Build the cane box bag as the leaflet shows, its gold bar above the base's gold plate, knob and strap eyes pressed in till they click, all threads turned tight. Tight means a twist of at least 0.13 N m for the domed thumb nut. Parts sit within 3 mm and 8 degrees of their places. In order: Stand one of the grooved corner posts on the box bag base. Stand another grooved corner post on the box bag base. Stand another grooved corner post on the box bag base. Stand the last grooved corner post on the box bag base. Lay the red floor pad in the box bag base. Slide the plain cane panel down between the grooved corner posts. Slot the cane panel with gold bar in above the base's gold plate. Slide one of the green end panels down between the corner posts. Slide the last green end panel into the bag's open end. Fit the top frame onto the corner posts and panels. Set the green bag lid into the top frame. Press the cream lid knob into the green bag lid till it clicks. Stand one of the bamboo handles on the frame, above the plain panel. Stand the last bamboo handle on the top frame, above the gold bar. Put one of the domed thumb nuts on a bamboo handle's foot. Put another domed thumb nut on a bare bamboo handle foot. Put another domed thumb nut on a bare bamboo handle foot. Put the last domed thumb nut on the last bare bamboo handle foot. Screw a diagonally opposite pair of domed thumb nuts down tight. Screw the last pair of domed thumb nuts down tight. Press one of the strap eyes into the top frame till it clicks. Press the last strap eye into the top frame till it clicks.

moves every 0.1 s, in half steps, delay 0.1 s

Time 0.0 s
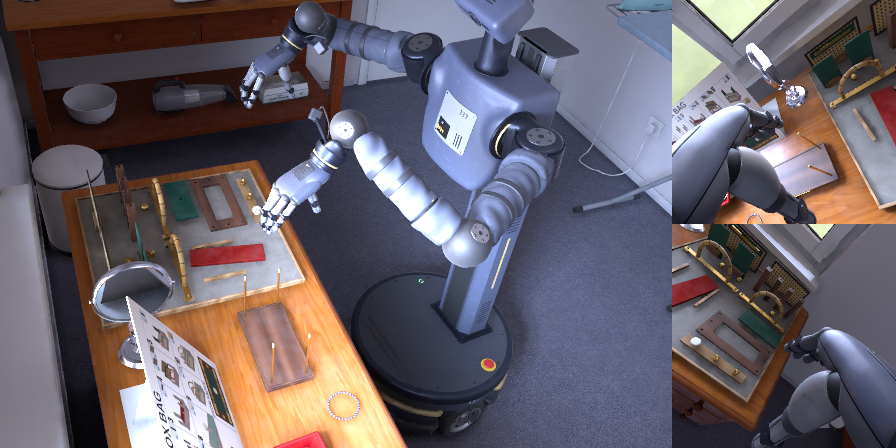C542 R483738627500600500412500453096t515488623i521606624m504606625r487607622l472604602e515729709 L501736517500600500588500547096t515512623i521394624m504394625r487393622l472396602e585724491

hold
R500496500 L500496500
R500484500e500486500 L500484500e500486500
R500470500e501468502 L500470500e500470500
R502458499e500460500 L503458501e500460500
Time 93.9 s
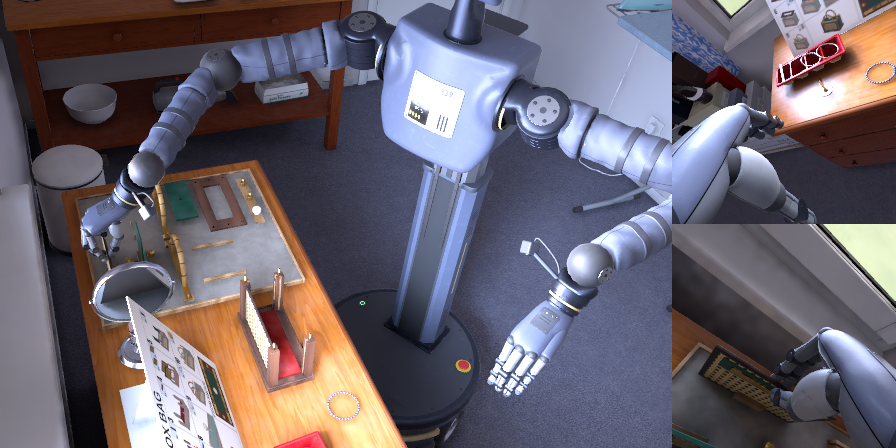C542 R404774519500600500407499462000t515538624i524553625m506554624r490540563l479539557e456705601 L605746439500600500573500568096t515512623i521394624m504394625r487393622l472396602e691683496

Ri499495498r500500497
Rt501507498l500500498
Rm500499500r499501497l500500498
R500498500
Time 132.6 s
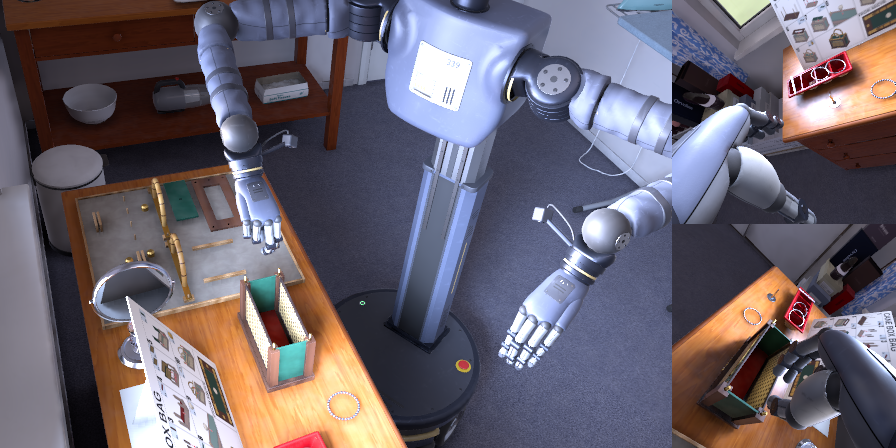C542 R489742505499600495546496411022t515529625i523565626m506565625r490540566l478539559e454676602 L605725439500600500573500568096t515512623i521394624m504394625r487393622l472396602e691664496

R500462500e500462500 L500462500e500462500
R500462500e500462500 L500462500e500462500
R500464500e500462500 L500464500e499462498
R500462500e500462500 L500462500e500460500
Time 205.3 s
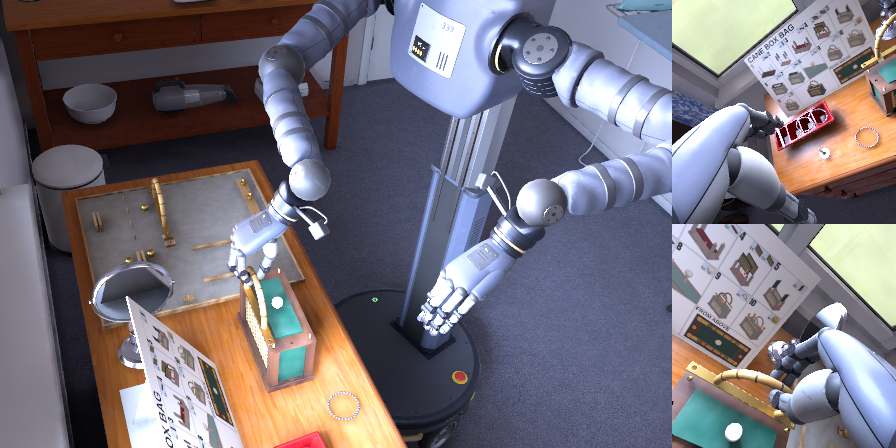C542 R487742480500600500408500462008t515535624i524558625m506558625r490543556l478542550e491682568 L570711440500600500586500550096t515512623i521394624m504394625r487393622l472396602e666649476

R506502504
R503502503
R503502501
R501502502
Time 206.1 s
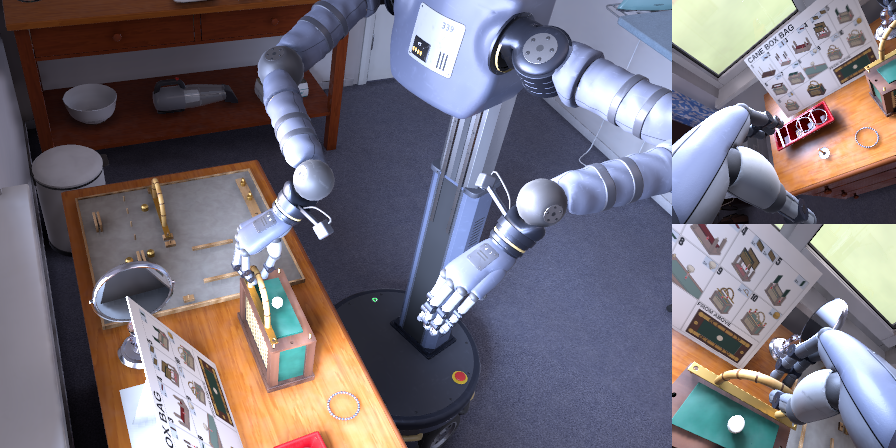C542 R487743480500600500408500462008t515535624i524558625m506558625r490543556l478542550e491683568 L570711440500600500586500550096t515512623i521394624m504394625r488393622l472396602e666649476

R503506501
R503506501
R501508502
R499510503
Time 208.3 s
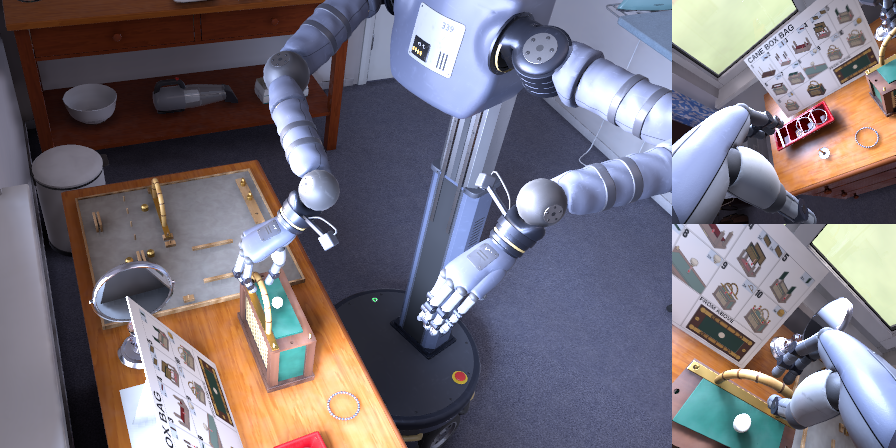C542 R489747480497600502408497461025t514527624i524566625m506566625r490541558l478541552e494685567 L570711440500600500586500550096t515512623i521394624m504394625r487393622l472396602e666649476

Rm501502500r500499504l500500504
Rl501499504
R500488500r500500502
R500468500r500500502l501499503
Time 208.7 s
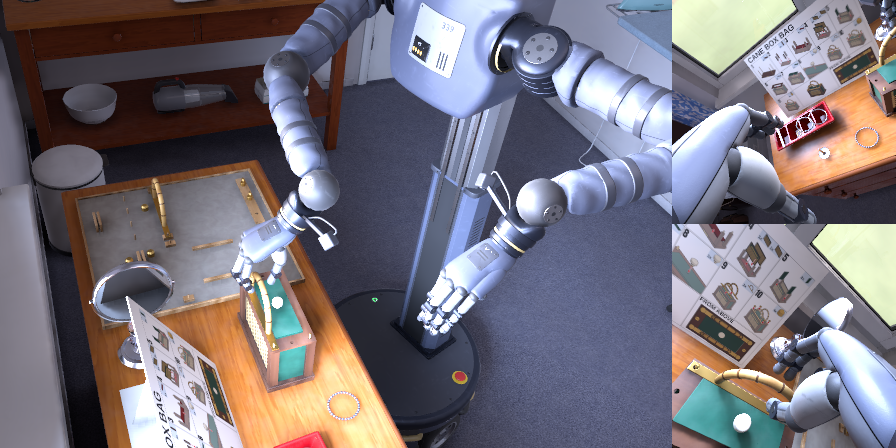C542 R489746480497600502408497461028t514525624i524568625m507568625r490540562l479539558e494685567 L570711440500600500586500550096t515512623i521394624m504394625r487393622l472396602e666649476

R490462513r500500502
R473474540r500500502e455488532
R457490562r500500502e440496554
R446504577r500500502e437502571
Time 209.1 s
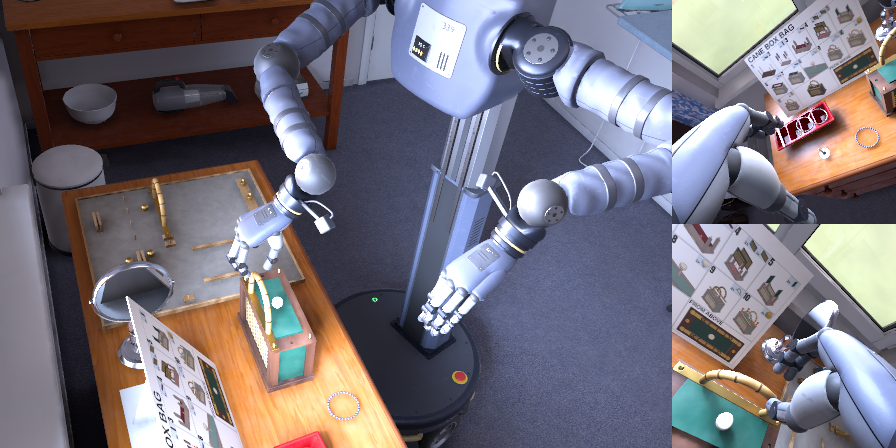C542 R484740487496600501408497461028t514525624i524568625m507568625r490540565l479539559e485682574 L570712440500600500586500550096t515512623i521394624m504394625r487393622l472396602e666649476

R440514584e439506581
R439516587499500498500e445506585
R443516585e452504586
R442516583e458502585
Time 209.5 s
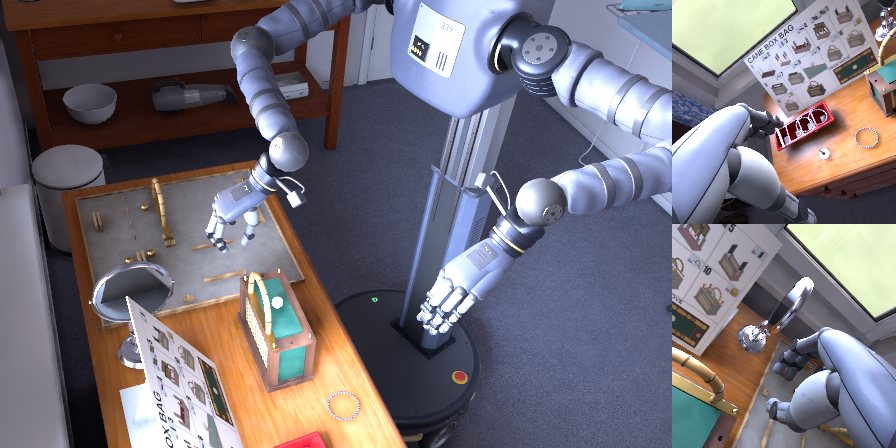C542 R471744506497600501408497461028t514525624i524568625m507568625r490540566l479539559e473683592 L570711440500600500586500550096t515512623i521394624m504394625r487393622l472396602e666649476

R442520583501500497500e464500585
R442520583e470498587
R440520584e476496586
R440522584e482496586
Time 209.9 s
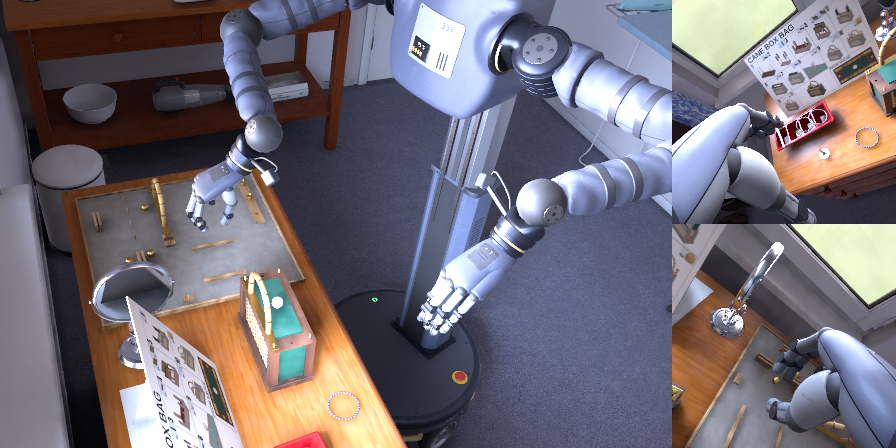C542 R458748524498600501408498461028t514525624i524568625m507568625r490540566l479539559e466683611 L570711440500600500586500550096t515512623i521394624m504394625r487393622l472396602e666649476

R442522583499500498500e486492584
R442522583e490488583
R442522583e495488580
R442524583e500488576
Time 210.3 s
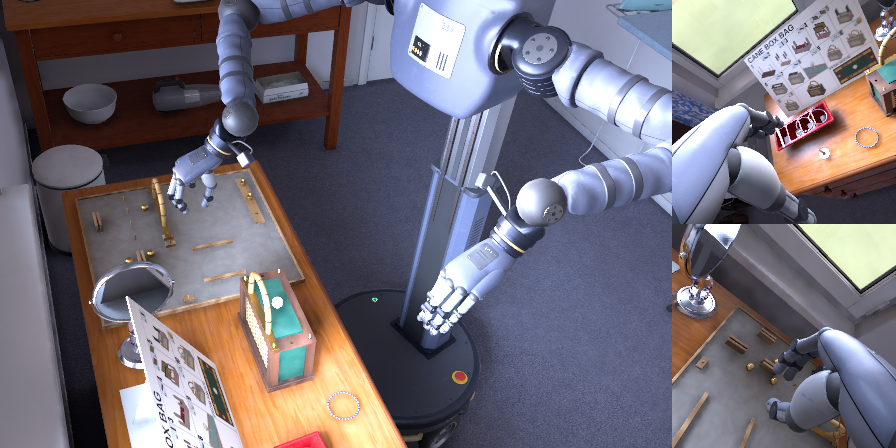C542 R446753542499600501408499461028t514525624i524568625m507568625r490540566l479539559e464681630 L570711440500600500586500550096t515512623i521394624m504394625r487393622l472396602e666649476

R442526583499502498500e502488571
R442526583e505488567
R442526583e508486564
R444526583
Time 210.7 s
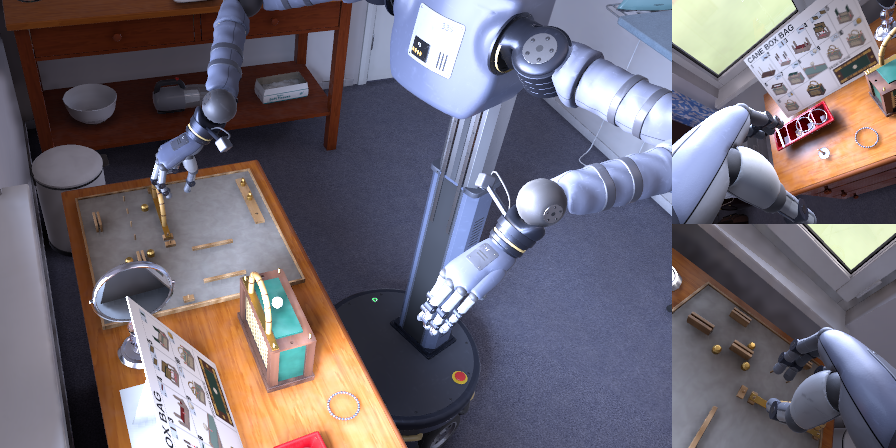C542 R433759561499600500408500462028t514525624i524568625m507568625r490540566l479539559e465678644 L570711440500600500586500550096t515512623i521394624m504394625r487393622l472396602e666649476

R445530580
R445532580
R452532571
R464532552
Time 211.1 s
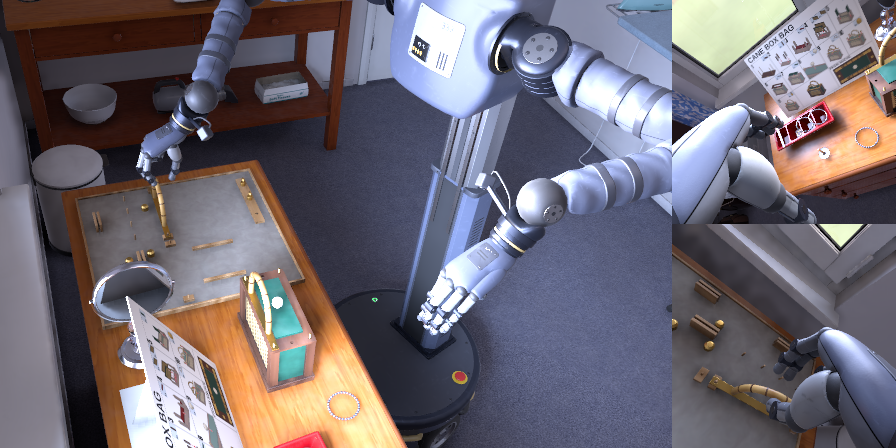C542 R422765578500600500408500462028t514525624i524568625m507568625r490540566l479539559e468677654 L570711440500600500586500550096t515512623i521394624m504394625r487393622l472396602e666649476

R478526531
R490510513500500500500
hold
hold
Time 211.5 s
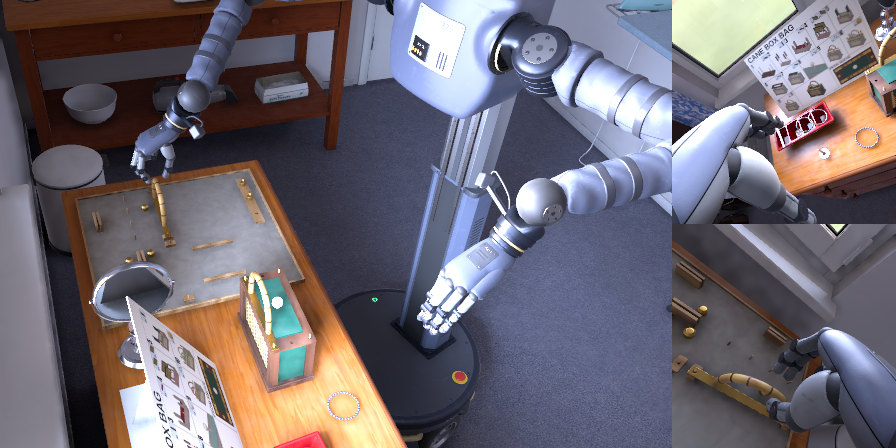C542 R419769582500600500408500462028t514525624i524568625m507568625r490540566l479539559e468678655 L570711440500600500586500550096t515512623i521394624m504394625r487393622l472396602e666649476

hold
R500514500
R500526500
R502530499e499510487
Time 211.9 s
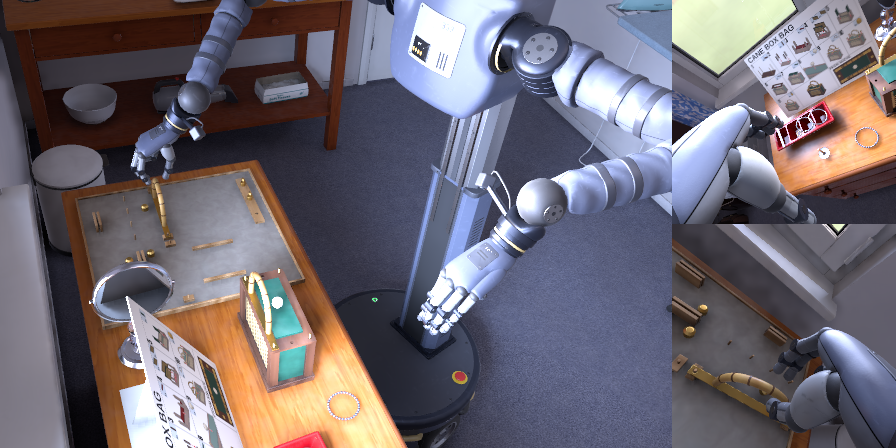C542 R419771582500600500408500462028t514525624i524568625m507568625r490540566l479539559e468679654 L570711440500600500586500550096t515512623i521394624m504394625r487393622l472396602e666649476

R500524500
R500512500
hold
hold
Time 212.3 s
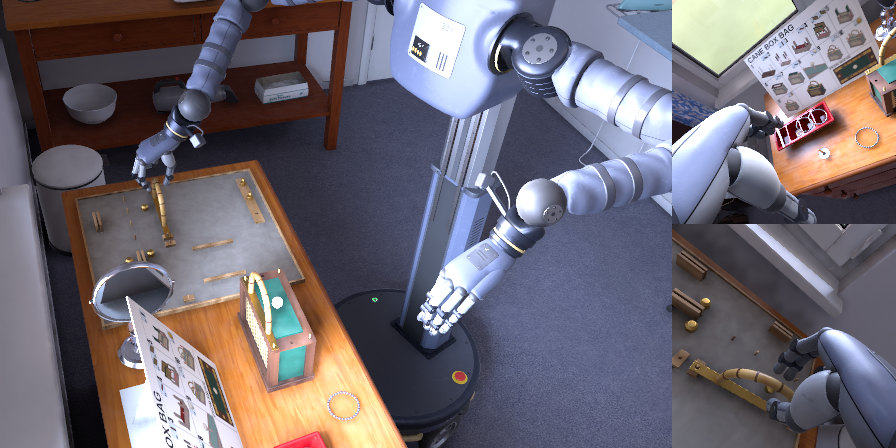C542 R419775582500600500408500462028t514525624i524568625m507568625r490540566l479539559e468680652 L570711440500600500586500550096t515512623i521394624m504394625r487393622l472396602e666649476

hold
Rt501504500i500496500m500496500
Rt501505500
Rt500505500i500495500m500496500
Rt500504500i500495500m500495500
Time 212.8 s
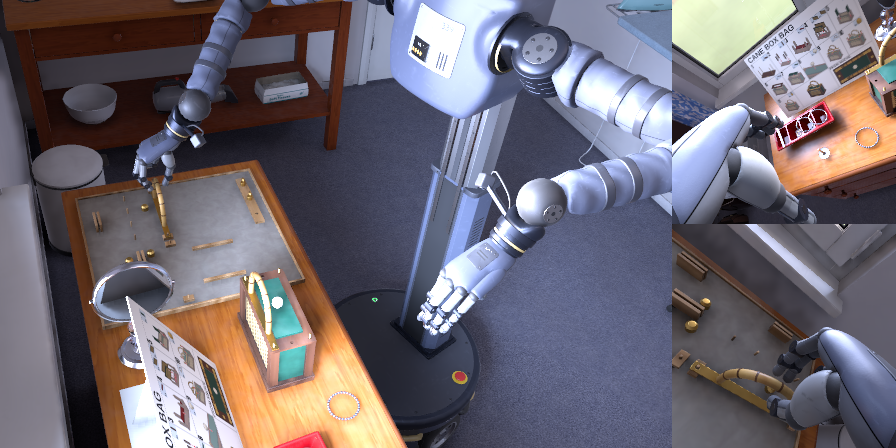C542 R419775582500600500408500462019t515530624i524564625m507564625r490540566l479539559e468680652 L570711440500600500586500550096t515512623i521394624m504394625r487393622l472396602e666649476

Rt500504500i500495500
Rt500504500i500495500m500495500
Rt500504500i500495500m500495500
Rt500504500i500495500m500495500
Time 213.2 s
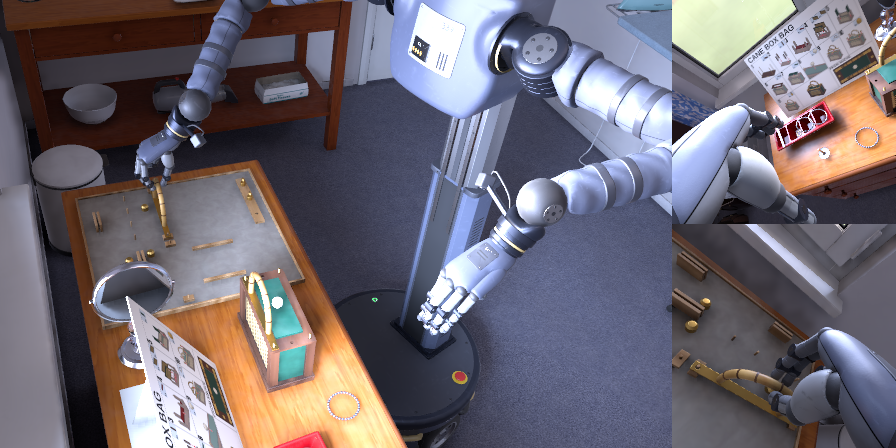C542 R419775582500600500408500462010t515534625i524558626m507558625r490540566l479539559e468680652 L570711440500600500586500550096t515512623i521394624m504394625r487393622l472396602e666649476

Rt500501500i500499500m499500500
R500502500t500506498i499498499m499499499r500500499
Rt501510496i499496498m500497498r500500497l500500497
Rt501509497
Ri499495498m500495498r500500497l501500497
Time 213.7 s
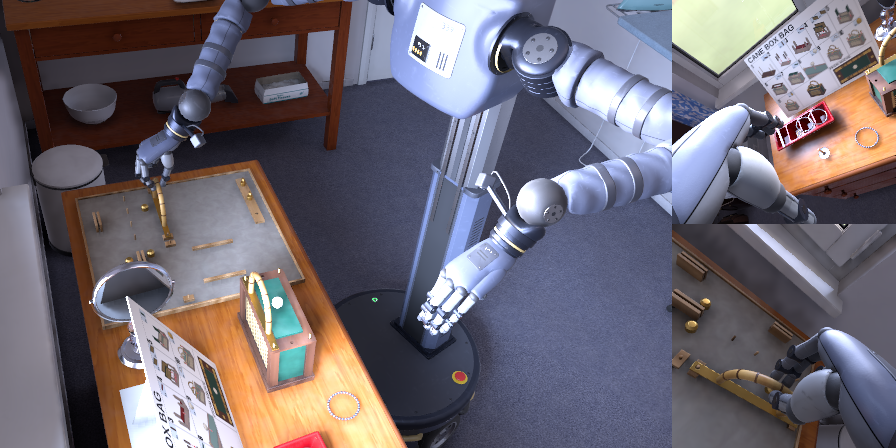C542 R419775582500600500408500462008t515535624i524557625m507558625r490540563l479539557e468680652 L570711440500600500586500550096t515512623i521394624m504394625r488393622l472396602e666649476

Rr500500497l501501498
Rt501509498r500500497l501501498
hold
Rm500497499r500500497l500500498
R500496500
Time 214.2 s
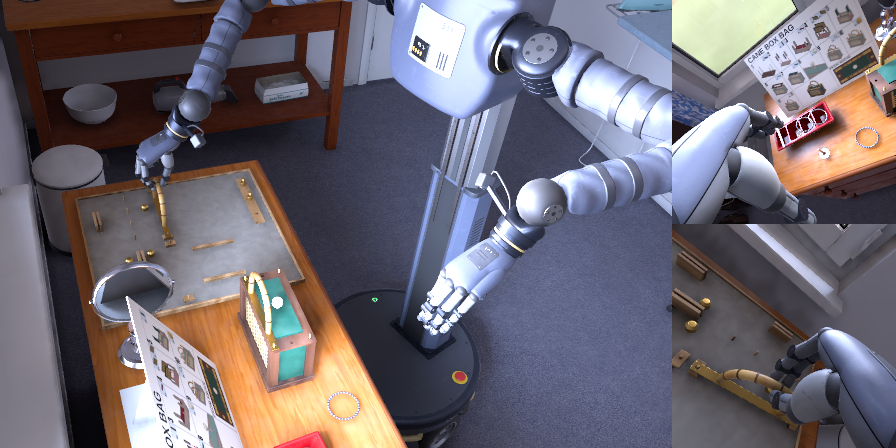C542 R419775582500600500408500462008t515535624i524557625m506557625r490540560l479540554e468680652 L570711440500600500586500550096t515512623i521394624m504394625r487393622l472396602e666649476

R502480499r500501497l500500498
R506460498
R526442489
R551434476m499496498r499501499l500501499
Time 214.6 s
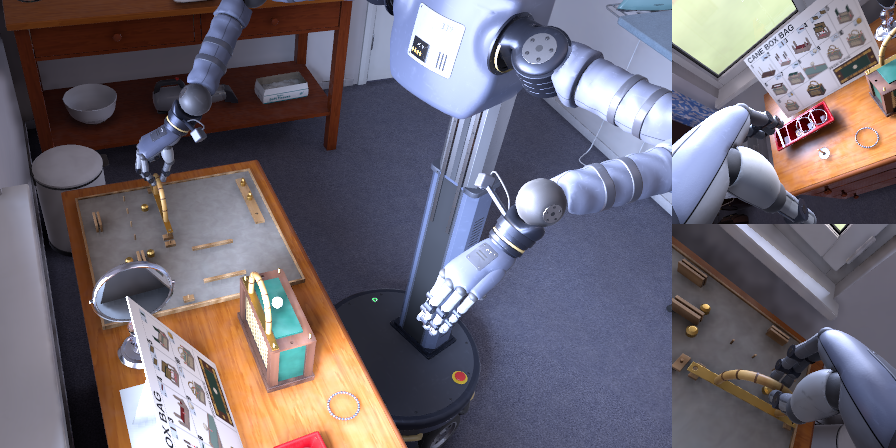C542 R421767581500600500408500462008t515535624i524557625m507558625r490541557l479540552e468677655 L570711440500600500586500550096t515512623i521394624m504394625r487393622l472396602e666649476

R565434464
R571440452e493486494
R572448445r500502499l500501499e490492482
R573452441e489500470
